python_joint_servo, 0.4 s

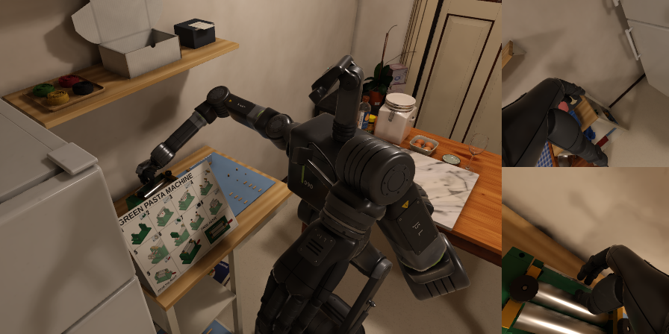R joints 54 90 -78 92 44 -64 100, 348 -669 118, 3 -6 -100, 22 -97 6, 14, tips 15 34 124, 24 63 126, 6 62 125, -10 41 61, -21 40 55. L joints 114 36 -48 63 63 -113 17, 515 322 622, 0 0 -100, -100 0 0, 96, tips 15 12 123, 21 -106 124, 4 -106 125, -13 -107 122, -28 -104 102. Torso joints 362. Base. Camera 746 514 1090, -50 -62 -61, -77 63 -2
right.servo_j([0.935, 1.572, -1.364, 1.613, 0.764, -1.123, 1.749])
right.gripper.move(0.014)
right.move_thumb(0.015, 0.034, 0.124)
right.move_index(0.024, 0.063, 0.126)
right.move_middle(0.006, 0.062, 0.125)
right.move_ring(-0.010, 0.041, 0.061)
right.move_little(-0.021, 0.040, 0.055)
left.servo_j([1.983, 0.629, -0.844, 1.098, 1.098, -1.979, 0.296])
left.gripper.move(0.096)
left.move_thumb(0.015, 0.012, 0.123)
left.move_index(0.021, -0.106, 0.124)
left.move_middle(0.004, -0.106, 0.125)
left.move_ring(-0.013, -0.107, 0.122)
left.move_little(-0.028, -0.104, 0.102)
torso.move(0.362)
base.move(0.000, 0.000, 0.000)

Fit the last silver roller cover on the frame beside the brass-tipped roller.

right.servo_j([0.965, 1.626, -1.323, 1.639, 0.844, -1.145, 1.675])
right.gripper.move(0.020)
right.move_thumb(0.015, 0.027, 0.124)
right.move_index(0.023, 0.063, 0.125)
right.move_ring(-0.010, 0.040, 0.066)
right.move_little(-0.021, 0.039, 0.060)
left.servo_j([1.982, 0.630, -0.843, 1.099, 1.098, -1.979, 0.296])
